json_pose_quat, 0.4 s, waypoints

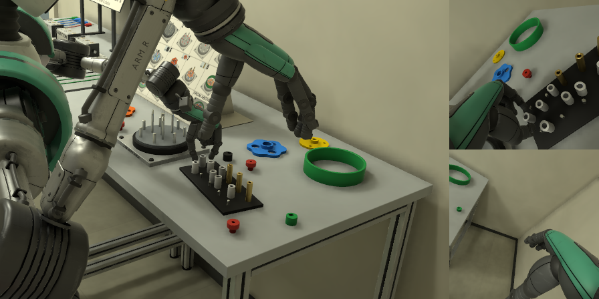R 343 -415 1213, 0 0 -100, 100 0 0, 96, tips 15 -12 123, 21 106 124, 4 106 125, -13 107 122, -28 104 102. L 479 176 888, 0 0 -100, -100 -8 0, 15, tips 15 -25 125, 15 -67 126, 6 -43 74, -10 -40 67, -21 -40 60. Base. Camera 88 -1000 1469, 32 85 -41, 94 -32 7
{"right": {"position": [0.343, -0.415, 1.213], "rotation": [0.000, -0.707, -0.707, 0.000], "gripper": 0.096, "thumb": [0.015, -0.012, 0.123], "index": [0.021, 0.106, 0.124], "middle": [0.004, 0.106, 0.125], "ring": [-0.013, 0.107, 0.122], "little": [-0.028, 0.104, 0.102]}, "left": {"position": [0.479, 0.176, 0.888], "rotation": [0.001, 0.735, -0.678, -0.002], "gripper": 0.015, "thumb": [0.015, -0.025, 0.125], "index": [0.015, -0.067, 0.126], "middle": [0.006, -0.043, 0.074], "ring": [-0.010, -0.040, 0.067], "little": [-0.021, -0.040, 0.060]}, "base": [0.000, 0.000, 0.000]}

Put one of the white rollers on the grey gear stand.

{"right": {"position": [0.342, -0.415, 1.213]}, "left": {"position": [0.478, 0.177, 0.884], "rotation": [0.000, 0.736, -0.677, -0.001], "ring": [-0.011, -0.040, 0.066]}}
